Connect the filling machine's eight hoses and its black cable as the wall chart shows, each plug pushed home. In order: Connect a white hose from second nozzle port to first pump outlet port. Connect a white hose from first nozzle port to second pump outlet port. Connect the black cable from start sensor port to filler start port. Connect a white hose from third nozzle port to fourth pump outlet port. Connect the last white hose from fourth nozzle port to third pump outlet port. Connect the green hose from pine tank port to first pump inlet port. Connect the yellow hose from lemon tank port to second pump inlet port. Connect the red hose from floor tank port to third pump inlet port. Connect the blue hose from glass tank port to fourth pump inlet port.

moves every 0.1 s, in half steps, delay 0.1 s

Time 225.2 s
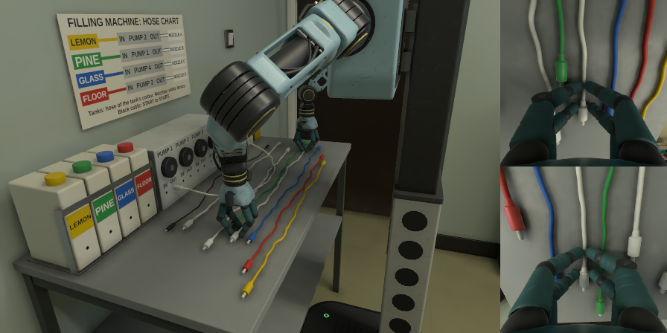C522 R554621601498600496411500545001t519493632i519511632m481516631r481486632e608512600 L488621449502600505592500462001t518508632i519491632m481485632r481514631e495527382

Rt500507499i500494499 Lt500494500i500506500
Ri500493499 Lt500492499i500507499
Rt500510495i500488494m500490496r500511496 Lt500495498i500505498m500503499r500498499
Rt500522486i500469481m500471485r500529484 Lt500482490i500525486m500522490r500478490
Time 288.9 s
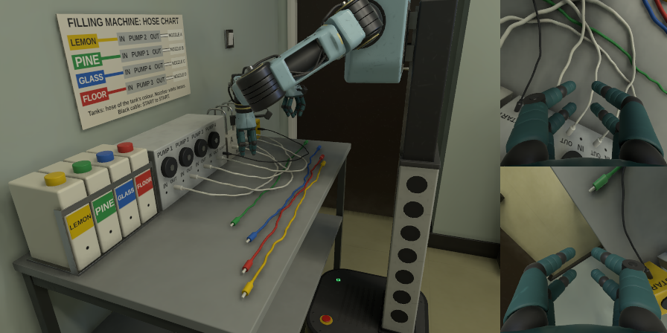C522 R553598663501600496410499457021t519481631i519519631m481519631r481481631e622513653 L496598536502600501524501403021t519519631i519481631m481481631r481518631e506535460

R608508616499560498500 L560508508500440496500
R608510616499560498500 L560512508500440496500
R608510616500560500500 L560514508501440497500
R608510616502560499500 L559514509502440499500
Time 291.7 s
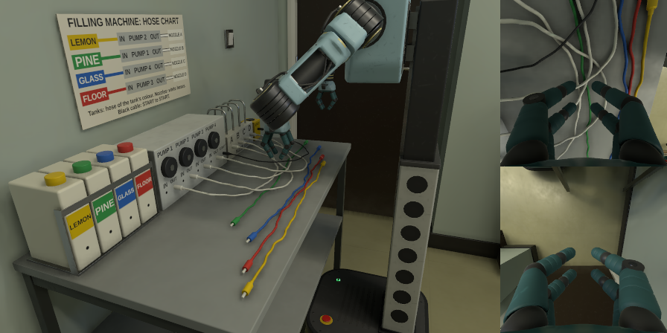C522 R596604711498600495408500540021t519481631i519519631m481519631r481481631e626513651 L520604540503600504589500454021t519519631i519481631m481481631r481518631e513545460

B500531500
B500541500
B500550500
B500557500
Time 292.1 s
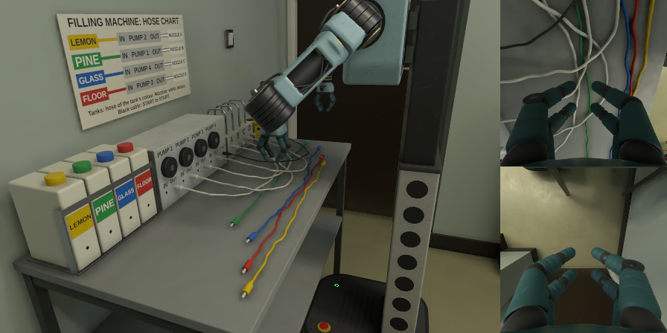C522 R590604698498600495408500540021t519481631i519519631m481519631r481481631e620513636 L514604527503600504589500454021t519519631i519481631m481481631r481518631e506545444

B501562500
B501566500
B501569500
B500570500
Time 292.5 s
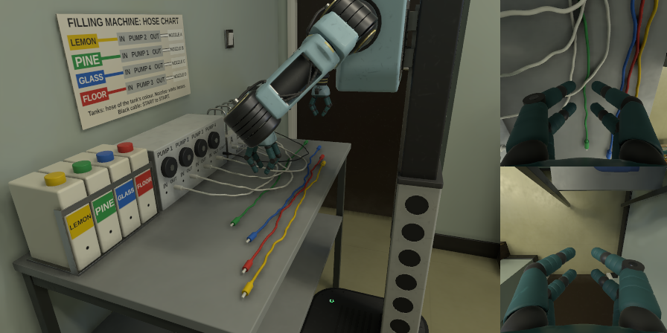C522 R579604674498600495408500540021t519481631i519519631m481519631r481481631e608513611 L503604502503600505589500454021t519519631i519481631m481481631r481518631e495545420

B500568500
B500565500
B501560500
B501553500
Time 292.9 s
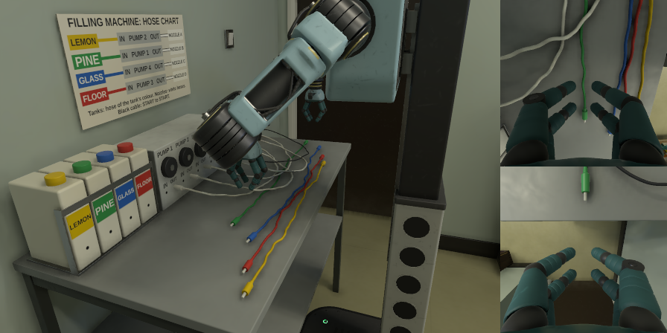C522 R568603647498600496408500540021t519481631i519519631m481519631r481481631e597514585 L492604476503600505589500454021t519519631i519481631m481481631r481518631e483546395

B500546500
B500537500
B500527500
B500516500
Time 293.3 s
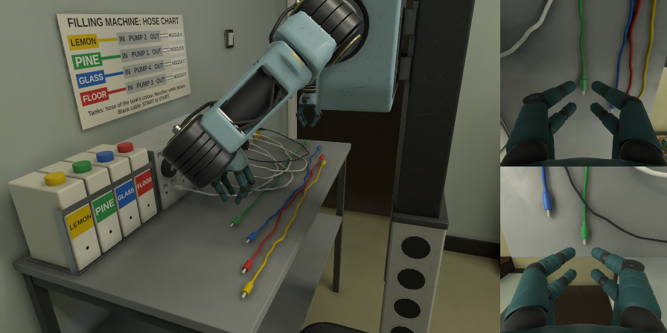C522 R560603630498600496408500540021t519481631i519519631m481519631r481481631e590514571 L484604459503600505589500454021t519519631i519481631m481481631r481518631e477546380

hold
hold
hold
hold
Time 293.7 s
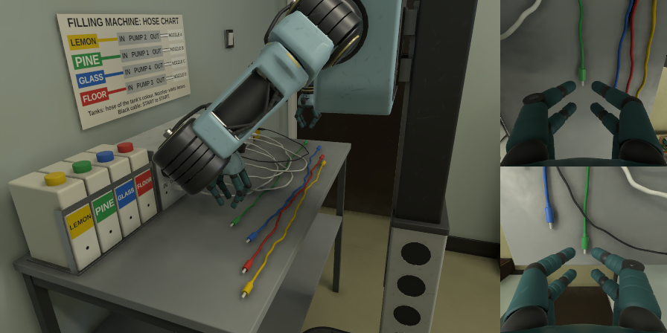C522 R559604629498600495408500540021t519481631i519519631m481519631r481481631e589514569 L483604457503600505589500454021t519519631i519481631m481481631r481518631e476546378

hold
hold
hold
hold
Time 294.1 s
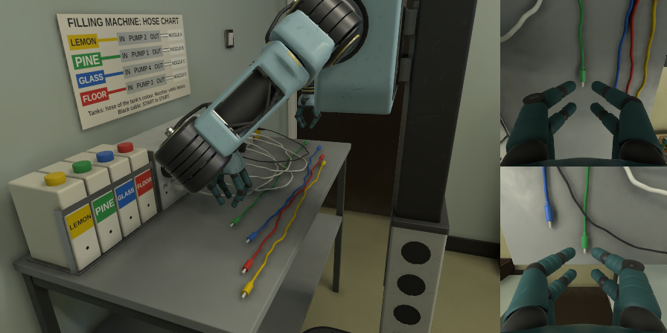C522 R559604628498600495408500540021t519481631i519519631m481519631r481481631e590513569 L483604457503600505589500454021t519519631i519481631m481481631r481518631e476545378

R500512496502500499500 L505508507
R496524491504500498500 L507516512
R493534488505500498500 L509522516
R493536488 L510522518
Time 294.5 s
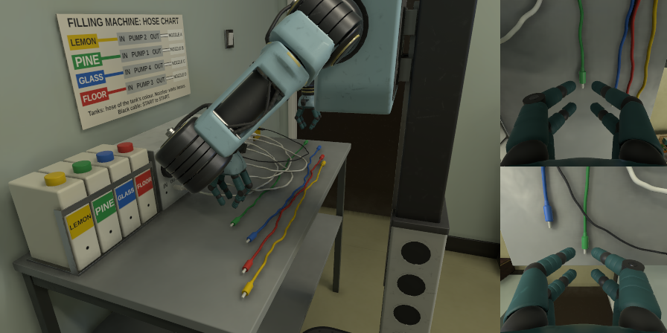C522 R559606628499600496408500540021t519481631i519519631m481519631r481481631e589515569 L484605459503600504589500454021t519519631i519481631m481481631r481518631e477547380

R493536488505500498500 L510522518
R494536487505502498500 L510522518500498500500
R495536489 L510524518
R498536490504500498500 L510524518
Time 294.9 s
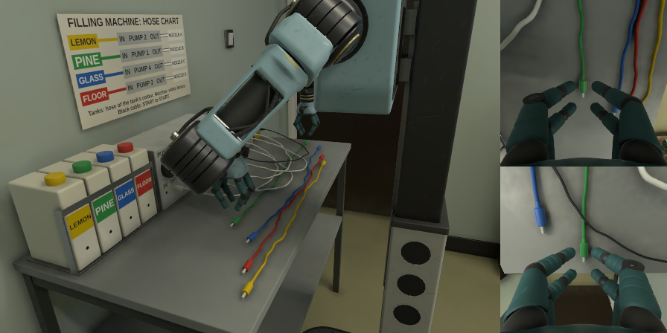C522 R558613626500600499408500540021t519481631i519519631m481519631r481481631e587517569 L485609462503600504589499454021t519519631i519481631m481481631r481518631e478549384

R499536494 L510524518
R497536493 L510524518
R494528487 L509524516
R491518475 L507526512
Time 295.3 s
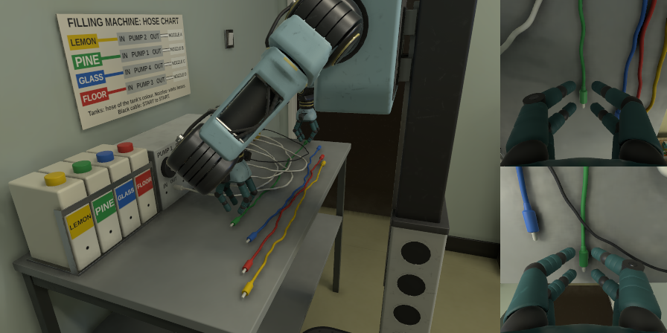C522 R557620626500600500408500540021t519481631i519519631m481519631r481481631e584521568 L487614466503600504589499454021t519519631i519481631m481481631r481518631e479551388

R488508468 L506528508
R487500464 L503530503
R489500470495500502500 L503528501
R493500479489500505500 L502524499
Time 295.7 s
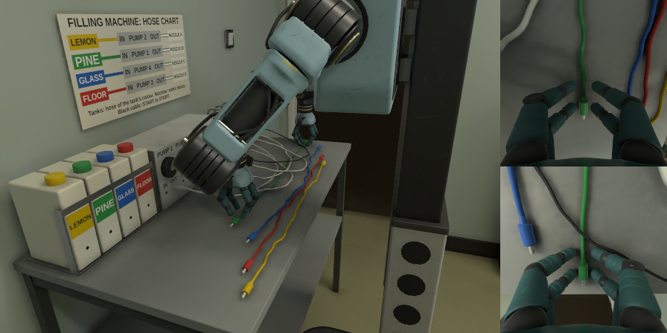C522 R555622621501600501408500540021t519481631i519518631m481519631r481481631e587519568 L488619467503600504589499454021t519519631i519481631m481481631r481518631e481553390

R498500490490500507500 L501516497
hold
R500500496496500502500 L501502497
hold
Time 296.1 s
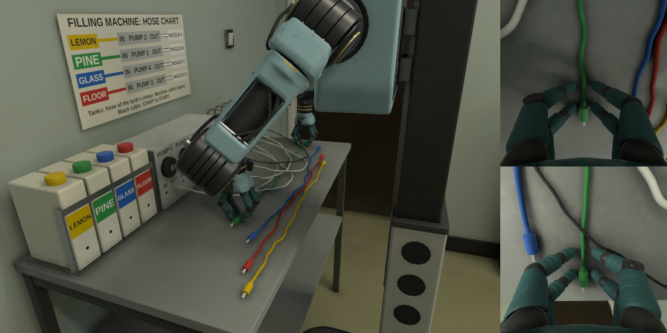C522 R554621619498600496408500540021t519481631i519519631m481519631r481482631e586520568 L488621468503600504589500454021t519519631i519481631m481481631r481518631e481553390

hold
hold
Rt500505500i500495500m500495500r500504500 Lt500495500i500505500m500505500r500495500
R499502494m500496500 L500502496
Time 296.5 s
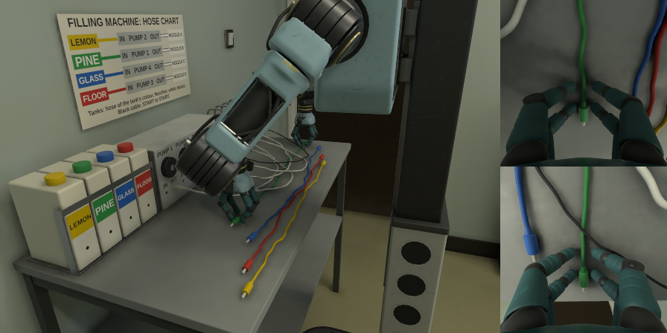C522 R554621619498600495409500540020t519482631i519518631m481518631r481482631e586520568 L488621468503600504589500454019t519518631i519482631m481481631r481518631e481553390

Rt500505500i500495500m500496500 Lt500495500i500505500
Rt500505500i500495500m500496500r500504500 Lt500495500i500505500m500505500r500495500
Rt500505500i500495500m500496500r500504500 Lt500495500i500505500m500505500r500495500
Rt500505500i500495500m500496500r500504500 Lt500495500i500505500m500502500r500495500
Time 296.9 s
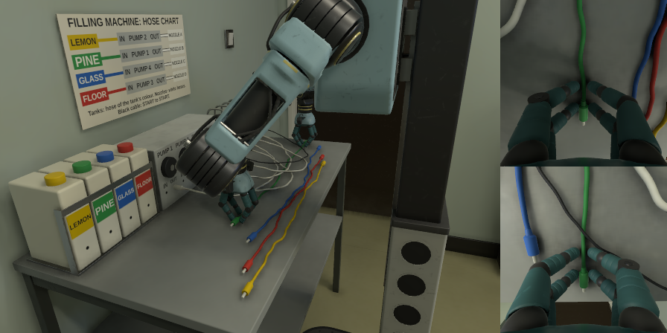C522 R554621619498600495409500540009t519488631i519513631m481515631r481485631e586520568 L488621467503600504589499454008t519512631i519487631m481485631r481514631e481553390

Rt500505500i500495500m500500501r500499500 Lt500495500i500505500m500499500r500499500
Rt500505500i500495500m500501500r500499500 Lt500495500i500505500m500500499r500500499
Rt500506500i500494500 Lt500495500i500506500
Rt500507499i500493499m500501500 Lt500494500
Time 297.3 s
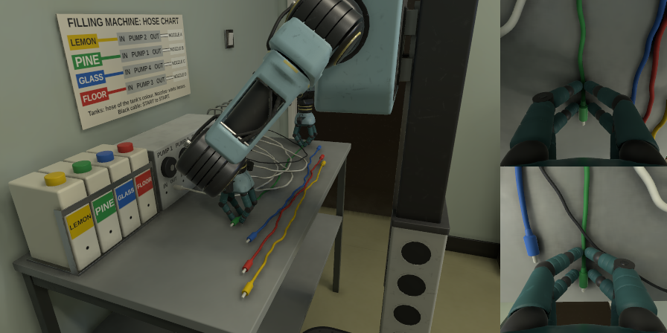C522 R554621619498600495409500540001t519492632i519509632m481514631r481485631e586520568 L488621467503600504589499454001t519508632i519491632m481485631r481514631e481553390

Rt500506499i500492499 Lt500493499i500508499
Rt500512494i500483492m500487495r500513495 Lt500494497i500508497m500504499r500495499
Rt500524485i500465476m500468482r500531482 Lt500480488i500528483m500524488r500475488
Rt500535474i500454458m500456466r500544466 Lt500469479i500543466m500540474r500460473
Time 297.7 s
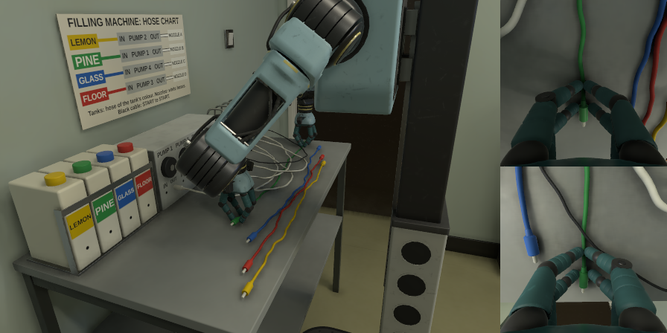C522 R554621619498600495409500541000t519493633i519508633m481513630r481488630e586520568 L488621467503600505589500454000t519506632i519492633m481487630r481513631e481553390

Rt500536472i500453455m500456463r500544464 Lt500465473i500548455m500545464r500455463
Ri500454456r500543465
Rt500535473 Li500546456m500543464
Rt500533475i500455457
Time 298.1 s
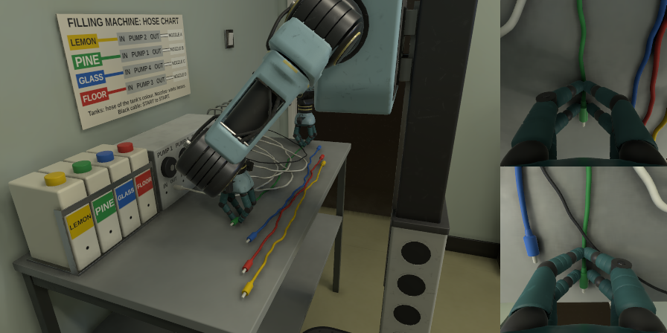C522 R554621619498600495409500540000t519495631i519506632m481512630r481489630e586520568 L488621467503600504589500454000t519505632i519494632m481488630r481512630e481553390

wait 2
R507474495 L503474497
R519446489 L509446496501502502500
R550420476 L523422492501510502500
R588414457500498500500 L537418490500520500500e481480497
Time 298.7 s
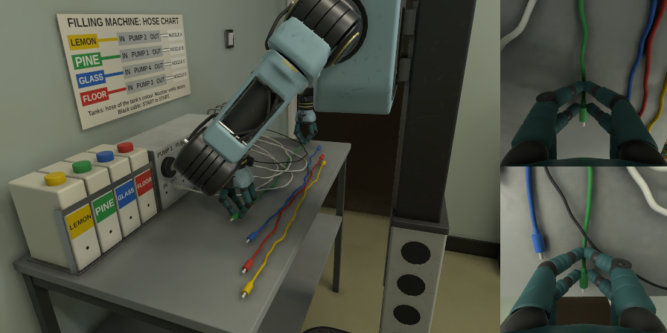C522 R557615618498600495409500540000t519495631i519506632m481512630r481489630e592514569 L489614467502600505588500453000t519505632i519494632m481488630r481511630e480552388

R620422441 L549428487500528500500e482482504
R635436430498496501500 L553440486500534500500
R626448414498494501500e579398450 L542450475499536498500
R598452400498490501500 L520454461499538498500
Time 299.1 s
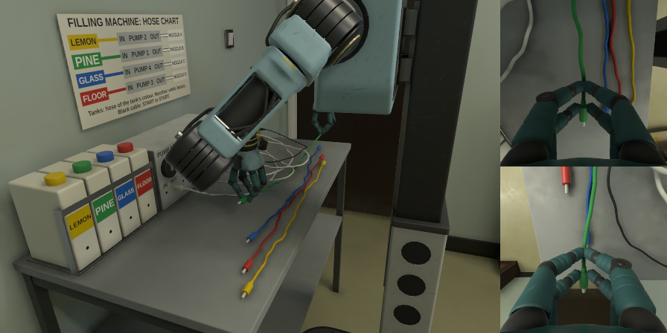C522 R578603607498600496408499538000t519495631i519506632m481512630r481489630e608494563 L497603465503600505578501438000t519505632i519495632m481488630r481511630e477549388

R522458392497484499500 L478460440499530498500
R447462394497480499500 L439466426500520500500
R385472408497478499500 L409474422
R358478425497480499500 L397480425497500499500
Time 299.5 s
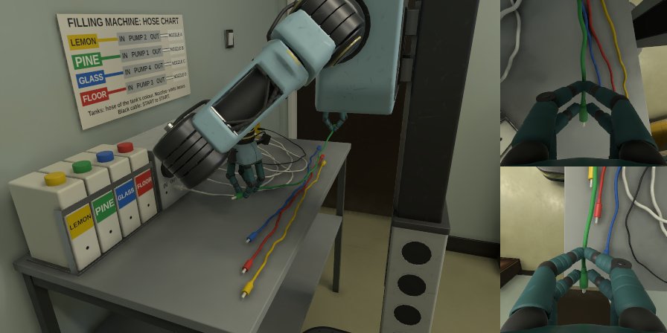C522 R574597590499600496404500529000t519496631i519506632m481512630r481489630e612484558 L490597454504600505569501427000t519505632i519495632m481488630r481511630e474542376

R347484434498480501500 L398484431497496499500
R344486439498482501500 L402488436498494501500
R347488434499480503500 L405490439
R349490429501480502500 L408492440
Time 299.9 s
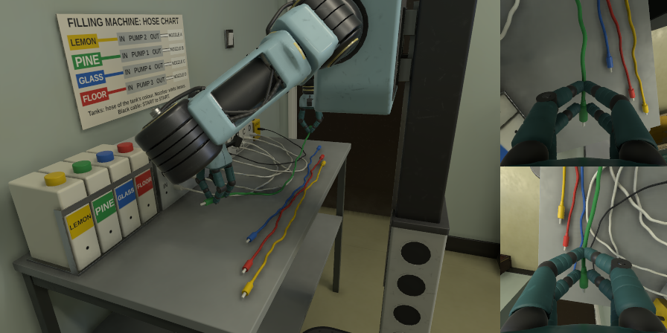C522 R548595579500600495402501517000t519496631i519506632m481512630r481489630e606492563 L473594443504600504570500429000t519505632i519495632m481488630r481511630e475534365

R352492421501478502500 L412492445500502500500
R356494415501476502500 L418494449500506500500
R360496406501474502500 L425496454500510500500
R368498399501472502500 L430500461501514502500
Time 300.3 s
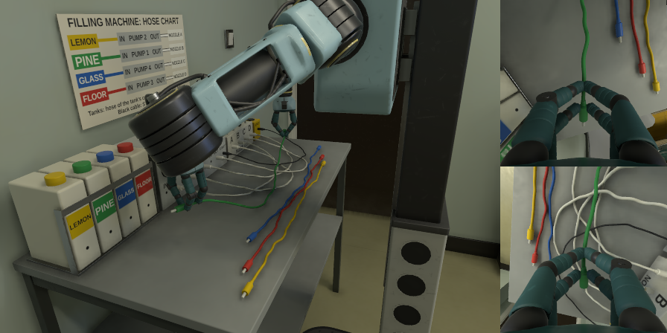C522 R523594565500600495400501503000t519496631i519506632m481512630r481489630e594510569 L458593434505600504568500427000t519505631i519495632m481488630r481511630e475529359

R373500390501470502500e386598500 L437502466499518503500
R380502382501468502500 L445504470499522503500
R388504374501466502500 L452504475500526500500
R396506369500464500500 L458506479500530500500
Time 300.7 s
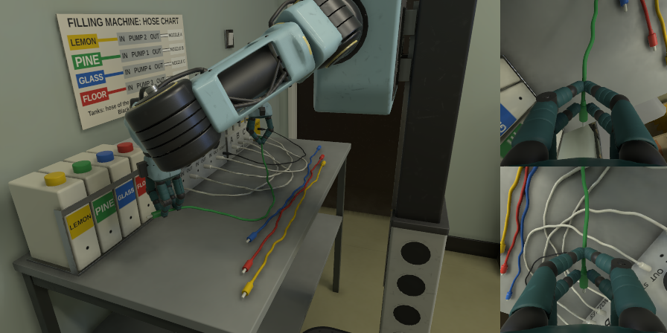C522 R501594546501600495401500485000t519496631i519506632m481512630r481489630e574526568 L447594429504600503559500419000t519505631i519495632m481488630r481511630e475528358

R403508364498462501500 L465508485500534500500
R406508360498460501500 L468510488501536502500
R409510359499458503500 L472512491501540502500e491496510
R409512359501456502500 L472512491501542502500e490496513
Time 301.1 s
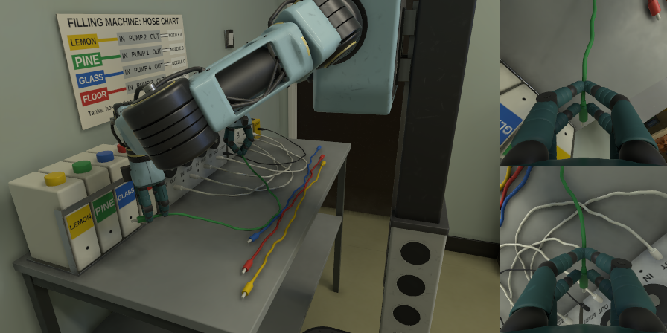C522 R486596525503600495406501465000t519496630i519506632m481512630r481489630e557535561 L442596427505600502543500410000t519505631i519495632m481488630r481511630e475527359

R415514361501452502500 L474514492500548500500e489498516
R418516363499450503500 L478514494500552500500
R430516376499448503500 L486514498498556501500
R441516391499448503500 L491516500499556503500
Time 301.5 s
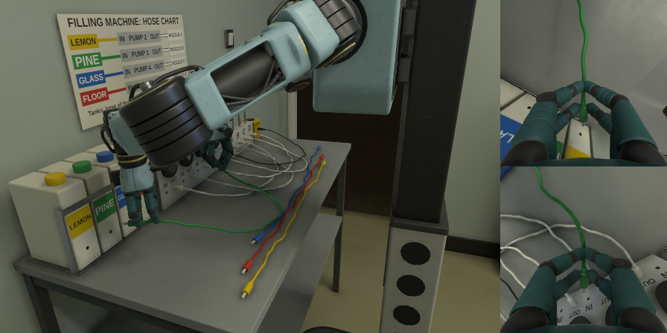C522 R471598501504600496420501440000t519497630i519506632m481512630r481489630e536539546 L437598426506600501515500401000t519505631i519495632m481488630r481511630e473527361

R446520408499450503500 L493518503501558502500
R446524423499450503500 L488524507500556500500
R439536441499452503500 L472534517500554500500
R430546461499456503500 L458544523500550500500
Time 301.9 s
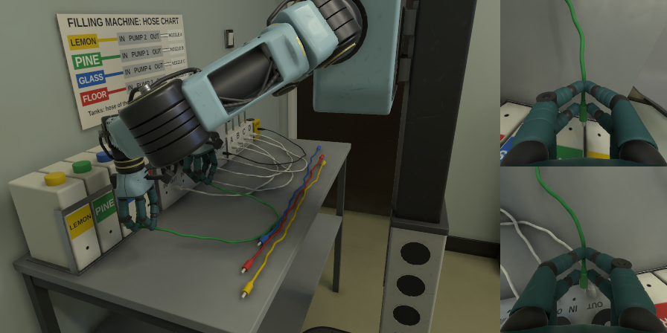C522 R459603484505600498445501417000t519497630i519506632m481512630r481489630e521538526 L434603426506600499477500403000t519505631i519495632m481488630r481511630e471529365

R434548483499466503500 L451546524501538502500
R444542503499478503500 L455540522499526503500
R467526510499488503500 L472524515499512503500
hold
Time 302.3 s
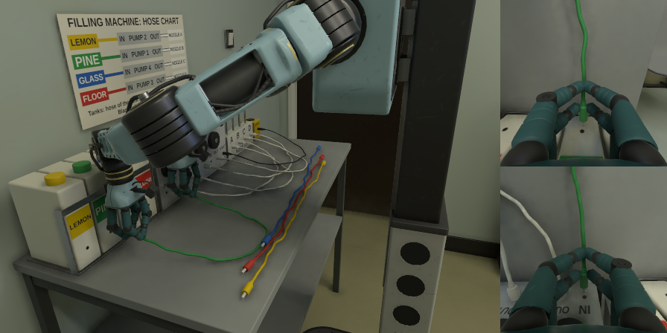C522 R449610482506600498459501409000t519497630i519506632m481512630r481489630e515535511 L426610430506600498460500408000t519505631i519495632m481488630r481511630e469532374

hold
hold
hold
hold
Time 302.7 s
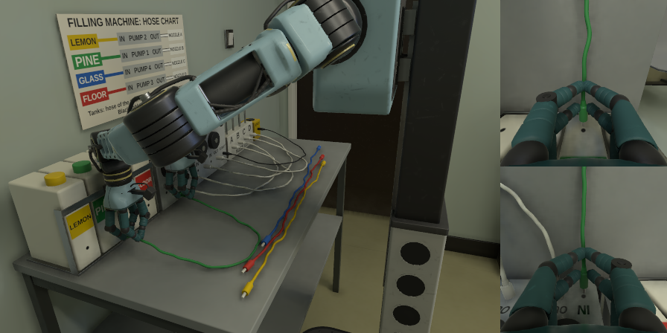C522 R448611482505600498460500408000t519497630i519506632m481512630r481489630e515535510 L426611430505600498460500409000t519505631i519495632m481488630r481511630e469532375

hold
R504500505
R505500507 L504498505
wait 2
Li500544457
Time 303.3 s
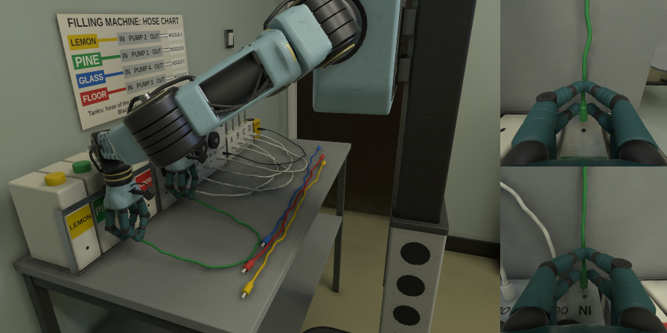C522 R448611483505600498460500409000t519497630i519506632m481512630r481489630e515535511 L426611431505600498460500408000t519505631i519495631m481488630r481511630e469532375

hold
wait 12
R499500503501498502500 L496498502500502500500
R493500503 L490500502
R491500504500498500500 L486500504500502500500
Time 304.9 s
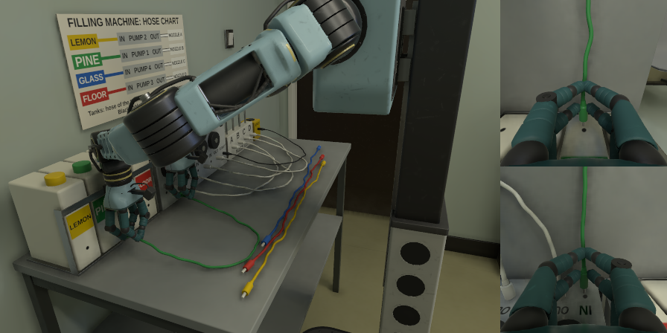C522 R448611483505600498460500408000t519497630i519506632m481512630r481489630e515535510 L425611431505600498459500409000t519505631i519495631m481488630r481511630e469533376

R493498503500498500500 L489500505
R493498505 L491498504
R493498505 L493496505
R493498505 L492496506
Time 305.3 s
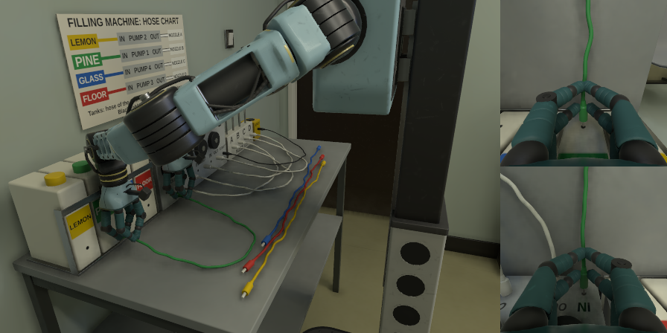C522 R446611484505600498461500408000t519497630i519506632m481512630r481489630e514534507 L423611431505600498459500409000t519505631i519495631m481488630r481511630e468533377

R493498505 L492498506
hold
hold
hold
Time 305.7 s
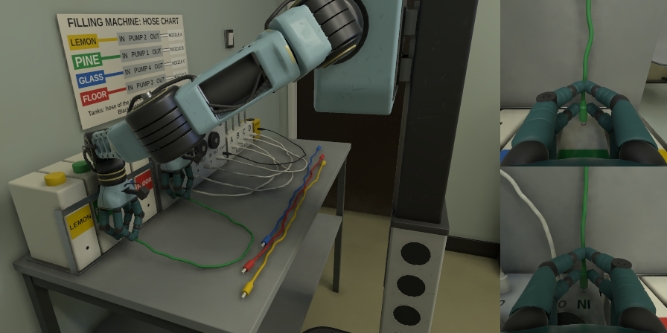C522 R445611484505600498461500408000t519497630i519506632m481512630r481489630e513531502 L422611432505600498459500409000t519505631i519495631m481488630r481511630e468533379

hold
R497498503503500507500 L497498503502500504500
R498496505506500515500 L495496504
R496496506508500518500 L492496506502500505500
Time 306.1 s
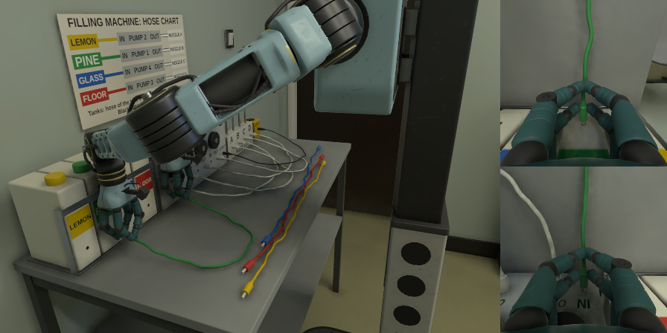C522 R445611484503600499461501408000t519497630i519506632m481512630r481489630e513532503 L422611432504600498459500409000t519505631i519495631m481488630r481511630e468533379

R496498506506500519500 L490496507502500505500
R491498508504500514500 L488498507
R487496510t499530477 L484496509
R483496512502500504500 L481496511
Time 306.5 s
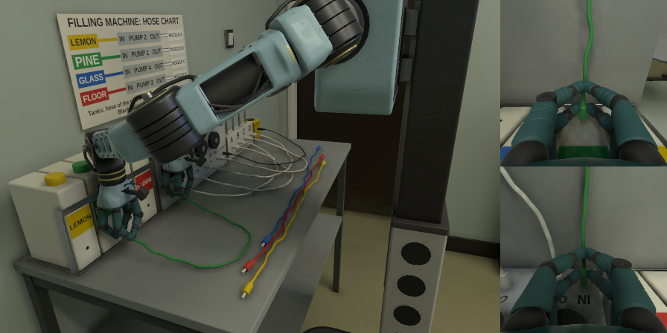C522 R444611485494600503461500408000t519497630i519506632m481512630r481489630e515535511 L421611432502600499458500409000t519505631i519495631m481488630r481511630e468533379

R479498511 L479498511
hold
L484500509
Rm500457464
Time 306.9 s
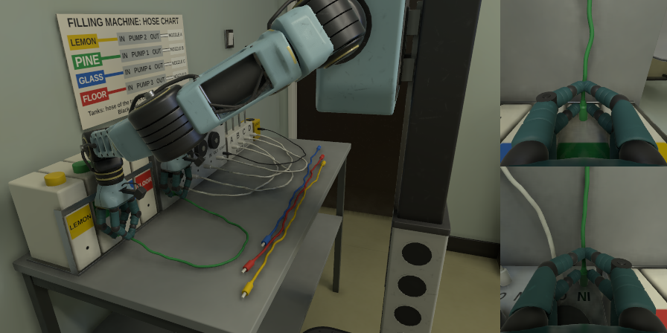C522 R443611485494600503461500408000t519497630i519506632m481512630r481489630e514534508 L419611433503600499458500409000t519505631i519495631m481488630r481511630e467533381

hold
hold
R498498505t500527480i500459463m500460469r500539470 L495498504t500470478i500541463m500540469r500460468
R505498502t500512491i500476482m500475485r500524486 L503498501t500485489i500523483m500525485r500475485
Rt500492500i500502497m500497498r500502499 L504498500t500506498i500497497m500503498r500498498
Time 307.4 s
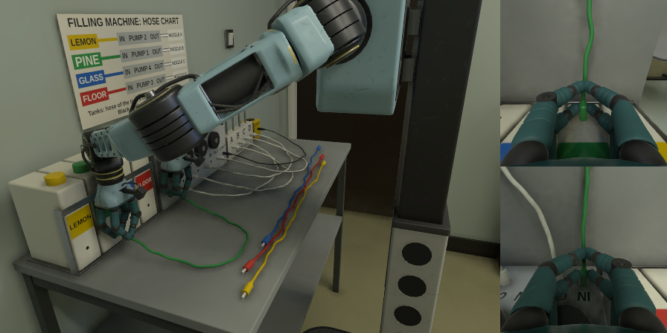C522 R443611485494600503461500408000t519497630i519506632m481512630r481489630e515535510 L419611433502600499458500409000t519505631i519495631m481488630r481511630e467533380

Rt500485501i500512500m500506501r500493501 Lt500513500i500486500m500494501r500507501
Rt500483502i500513501m500507501r500492501 Lt500514501i500484501m500493501r500508501
R504500500t500484502m500507501r500492501 Li500484501m500493501r500507500
Rt500495501m500504501r500496501 Lt500504501i500494501m500496501
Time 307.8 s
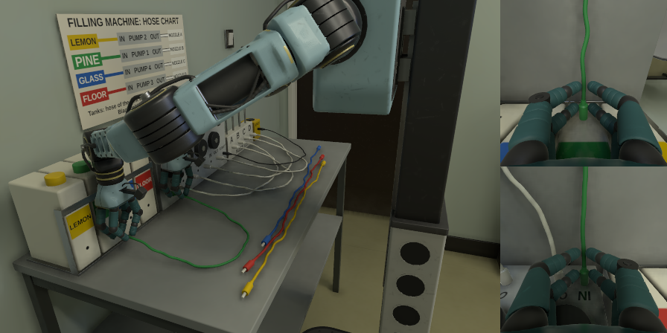C522 R442611485493600503461500408017t519482631i519515631m481517631r481483631e515535512 L419611433502600499458500409018t519518631i519484631m481483631r481517631e468533379

R508494499t500501500i500502500m500501500r500499500 L506494499t499500500i500499500m500499500r500501500
R517474495m500499500r500501500e501492526 L512480497t500499500i500502500m500501500r500499500
R532452493 L523462492
R562436492499506498500 L540444482500498500500
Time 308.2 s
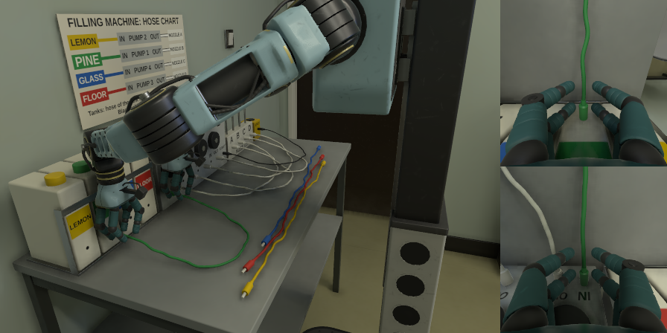C522 R444609484493600503461500408022t519481631i519519631m481519631r481481631e516535516 L420609433502600499458500409023t518519631i519480631m481481631r481519631e468532376

R590432502497514499500 L560438473500494500500e510470434
R615448528496526495500 L577446462499480498500
R626470558495538493500 L587460455498464496500
R629486579494546492500 L588476451500454496500
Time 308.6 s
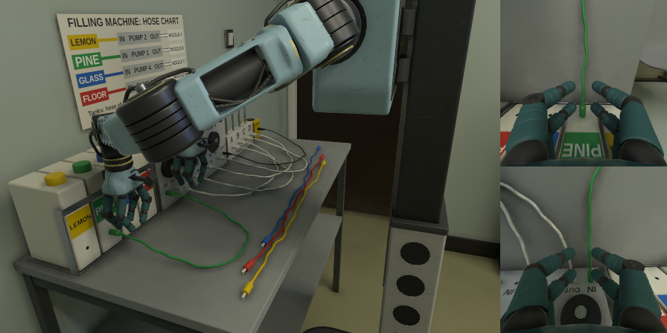C522 R456600485493600503455499411021t519481631i519519631m481519631r481481631e521536529 L428601429501600500462500407022t519519631i519481631m481481631r481519631e470528367

R630494587494550492500 L582488453500450496500
R629496590494550492500e609502599 L578496453500448496500
R629498590494550492500e615492592 L576498454500446496500
R629500590495550493500 L576502454500446496500
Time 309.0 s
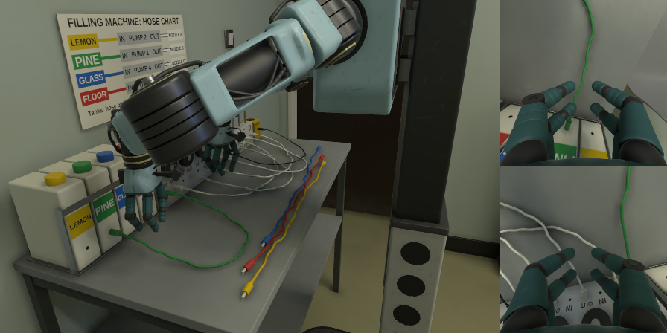C522 R478598498496600501432498427021t519481631i519519631m481519631r481481631e538539548 L442598421502600500489501401022t519519631i519481631m481481631r481519631e476524355

R629502590495550493500 L575504452500448496500
R627504590495550493500 L573508453500448496500
R628504592495550493500 L573510453498448496500
R626506593496550495500 L573514453499448498500
